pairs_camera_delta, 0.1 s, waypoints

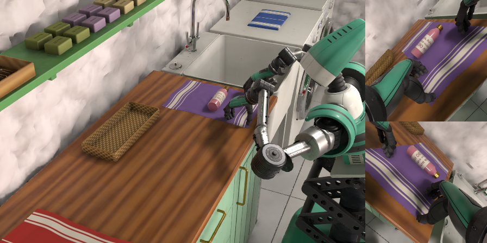R 327 -114 2115, -5 85 52, -98 -15 16, 62, tips 15 8 124, 21 86 126, 4 84 125, -12 84 122, -28 85 110. L 234 -13 1960, 0 82 58, 75 38 -54, 61, tips 15 -7 124, 21 -83 125, 4 -84 125, -13 -84 121, -28 -86 109. Base. Camera 1070, 0 -84 -54

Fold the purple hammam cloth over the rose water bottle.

R: position x=-4 y=+1 z=+2 rotation rx=+0.1 ry=+0.1 rz=-0.2 grip=-8 thumb thumb_x=+0 thumb_y=+4 thumb_z=+0 index index_x=+0 index_y=-4 index_z=+0 middle middle_x=+0 middle_y=-5 middle_z=+0 ring ring_x=+0 ring_y=-5 ring_z=+0 little little_x=+0 little_y=-3 little_z=+0 | L: position x=-4 y=+1 z=+3 rotation rx=+0.2 ry=-0.1 rz=+0.1 grip=-10 thumb thumb_x=+0 thumb_y=-5 thumb_z=+0 index index_x=+0 index_y=+5 index_z=+0 middle middle_x=+0 middle_y=+5 middle_z=+0 ring ring_x=+0 ring_y=+5 ring_z=+0 little little_x=+0 little_y=+3 little_z=+0 | base forward=+0 left=+0 turn_left=+0.0
